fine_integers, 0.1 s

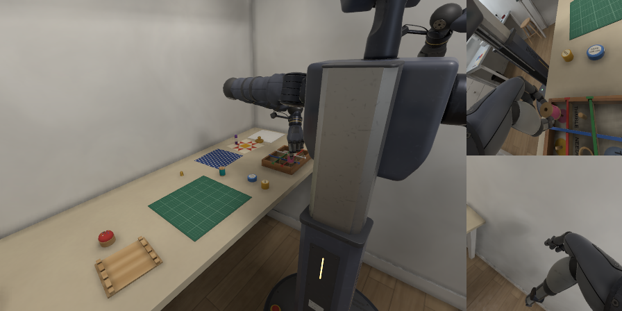R 500 -60 402, 0 0 -100, 99 15 0, 96, tips 15 -12 123, 21 106 124, 4 106 125, -13 107 122, -28 104 102. L 243 322 85, 0 -1 -100, 86 50 0, 13, tips 15 -27 124, 15 -66 125, 6 -45 63, -10 -43 56, -22 -42 51. Base. Camera -635 -127 542, 66 62 -42, 66 -75 -6
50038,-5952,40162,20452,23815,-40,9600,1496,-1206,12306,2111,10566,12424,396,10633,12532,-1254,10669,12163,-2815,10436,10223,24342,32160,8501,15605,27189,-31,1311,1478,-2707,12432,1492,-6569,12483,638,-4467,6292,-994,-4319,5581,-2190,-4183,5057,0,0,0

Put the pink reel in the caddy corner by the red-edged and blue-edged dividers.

50032,-5956,40185,20450,23812,-36,9600,1492,-1200,12307,2112,10562,12425,393,10631,12533,-1256,10666,12164,-2816,10434,10224,24362,32290,8212,15569,27133,53,0,1606,-4088,12103,1735,-5400,12163,638,-4469,6284,-1005,-4341,5570,-2153,-4185,5047,5,0,1
